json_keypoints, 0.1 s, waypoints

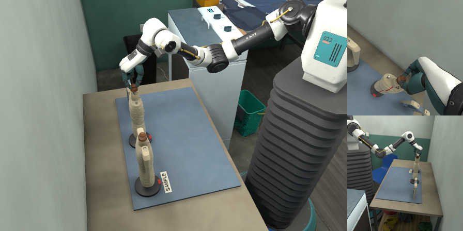R 553 -499 325, 0 0 -100, 91 -41 0, 4, tips 15 34 124, 16 59 125, 7 45 63, -10 42 56, -22 42 51. Base. Camera 1062 234 979, -52 -52 -68, -71 70 0
{"arm": {"points": [553.6, -499.1, 444.6, 542.4, -493.9, 324.7, 564.1, -503.6, 324.6], "thumb": [14.8, 33.7, 123.6], "index": [16.4, 59.5, 125.2], "middle": [6.8, 45.4, 62.5], "ring": [-10.3, 42.1, 56.1], "little": [-22.0, 42.0, 50.6]}, "base": [0.0, 0.0, 0.000]}

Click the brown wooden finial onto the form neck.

{"arm": {"points": [550.2, -496.4, 443.5, 543.3, -494.6, 323.3, 561.5, -502.7, 323.7], "thumb": [20.8, 65.7, 108.5], "index": [22.0, 27.4, 108.1], "middle": [6.8, 45.5, 62.6], "ring": [-10.5, 42.3, 56.0], "little": [-21.3, 41.1, 51.2]}, "base": [-0.4, -0.7, 0.000]}
